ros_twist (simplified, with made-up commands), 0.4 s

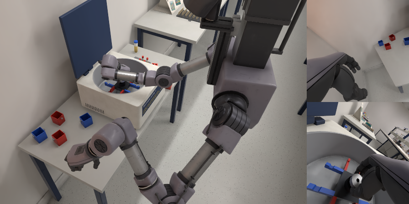R 597 -330 170, 1 0 -100, -45 -89 0, 33, tips 15 21 124, 22 69 125, 5 69 125, -12 42 56, -28 39 51. L 505 401 399, 0 0 -100, -100 0 0, 55, tips 15 -12 124, 24 -82 125, 5 -82 125, -11 -40 66, -27 -37 59. Base. Camera 213 812 1183, 11 -69 -71, -98 -19 4

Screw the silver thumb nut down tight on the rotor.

right_twist: {linear: {x: -0.001, y: -0.001, z: 0.002}, angular: {x: 0.00, y: 0.00, z: -0.41}}
right_gripper: {position: 0.018}
right_thumb: {thumb_x: 0.000, thumb_y: 0.000, thumb_z: 0.000}
right_index: {index_x: 0.000, index_y: 0.000, index_z: 0.000}
right_middle: {middle_x: 0.000, middle_y: 0.000, middle_z: 0.000}
right_ring: {ring_x: 0.000, ring_y: 0.000, ring_z: 0.000}
right_little: {little_x: 0.000, little_y: 0.000, little_z: 0.000}
left_twist: {linear: {x: 0.000, y: 0.000, z: 0.000}, angular: {x: 0.00, y: 0.00, z: 0.00}}
left_gripper: {position: 0.055}
left_thumb: {thumb_x: 0.000, thumb_y: 0.000, thumb_z: 0.000}
left_index: {index_x: 0.000, index_y: 0.000, index_z: 0.000}
left_middle: {middle_x: 0.000, middle_y: 0.000, middle_z: 0.000}
left_ring: {ring_x: 0.000, ring_y: 0.000, ring_z: 0.000}
left_little: {little_x: 0.000, little_y: 0.000, little_z: 0.000}
cmd_vel: {linear: {x: 0.000, y: 0.000}, angular: {z: 0.000}}
